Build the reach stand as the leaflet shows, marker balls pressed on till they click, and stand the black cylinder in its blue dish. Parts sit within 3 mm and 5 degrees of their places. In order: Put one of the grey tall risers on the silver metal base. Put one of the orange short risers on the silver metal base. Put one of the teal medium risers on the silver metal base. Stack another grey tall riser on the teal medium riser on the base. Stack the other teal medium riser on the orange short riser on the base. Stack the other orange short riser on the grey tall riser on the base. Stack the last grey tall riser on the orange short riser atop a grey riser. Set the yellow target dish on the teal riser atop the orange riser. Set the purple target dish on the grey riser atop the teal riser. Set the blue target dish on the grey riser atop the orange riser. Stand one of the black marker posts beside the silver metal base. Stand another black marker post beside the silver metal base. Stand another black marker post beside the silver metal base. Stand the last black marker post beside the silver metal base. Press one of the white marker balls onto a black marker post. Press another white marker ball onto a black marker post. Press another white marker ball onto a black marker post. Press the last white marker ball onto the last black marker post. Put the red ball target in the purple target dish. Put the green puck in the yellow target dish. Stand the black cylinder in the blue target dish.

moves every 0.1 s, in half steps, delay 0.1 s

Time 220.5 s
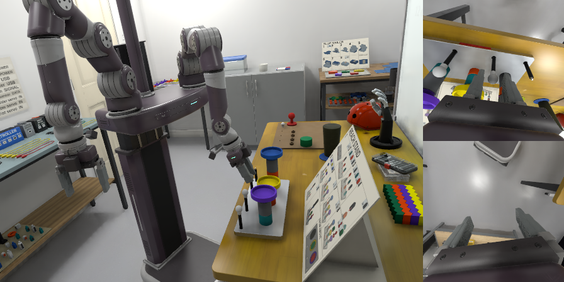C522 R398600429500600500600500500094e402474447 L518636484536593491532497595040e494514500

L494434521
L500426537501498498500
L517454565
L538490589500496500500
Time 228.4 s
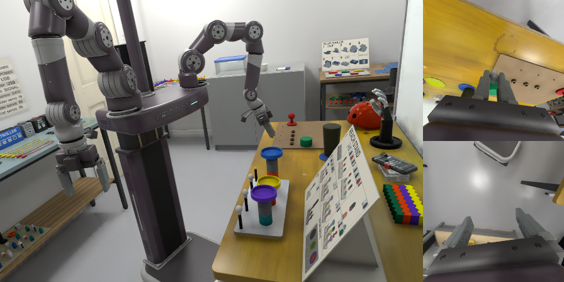C522 R398599430500600500600500500094e402474447 L557636579538592494518499598020e543514584

L460486404498506499500
L460486404498506499500
L459486401498508499500
L459486401498508499500
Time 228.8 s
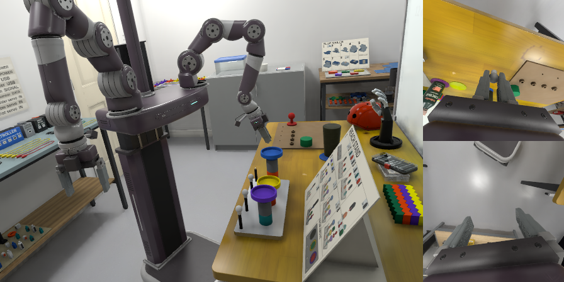C522 R398599430500600500600500500094e402474447 L548633557538592492521499598020e541512559

L457486401498506499500
L457486401498506501500
L459486401498506501500
L458486403498506501500
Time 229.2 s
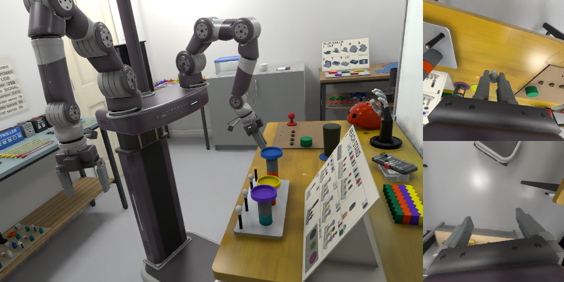C522 R398599429500600500600500500094e402474447 L539630536538592491526499597020e529509532

L458484403498506501500
L460486406498506501500
L466496420498506501500
L475508439
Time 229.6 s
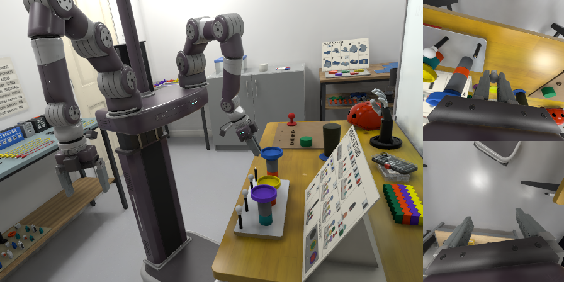C522 R398600429500600500600500500094e402474447 L530627515538592489530499595020e512505515

L487516463498502501500
L494516484
L499510496
hold
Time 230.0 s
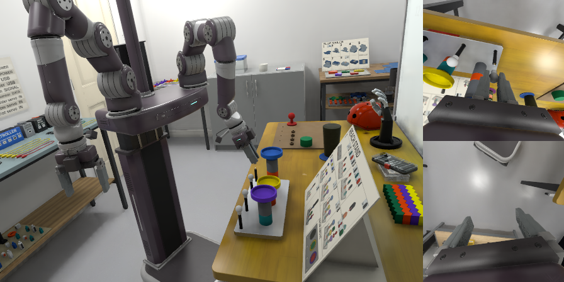C522 R398600429500600500600500500094e402474447 L526630505537592488532500595020e506507510

L499498502
hold
hold
hold
